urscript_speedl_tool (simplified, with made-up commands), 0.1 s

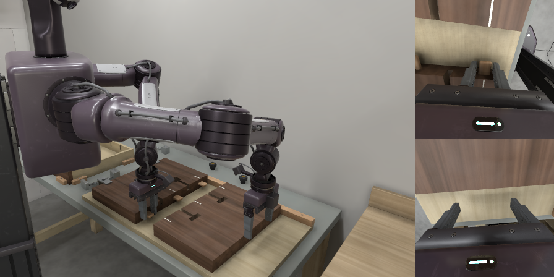R 162 559 787, 0 100 0, 64 0 77, 100. L -172 602 899, 0 100 0, -63 0 -78, 31. Base. Camera 630, 1 35 93, 100 -3 0

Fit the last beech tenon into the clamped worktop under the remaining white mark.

right: speedl(in_tool([-0.008, 0.000, 0.005, 0.00, 0.00, 0.00]), a=5)
right: rq_move(24)
left: speedl(in_tool([0.008, 0.000, -0.002, 0.00, 0.00, 0.00]), a=5)
left: rq_move(169)
set_base([0.000, 0.000, 0.00])
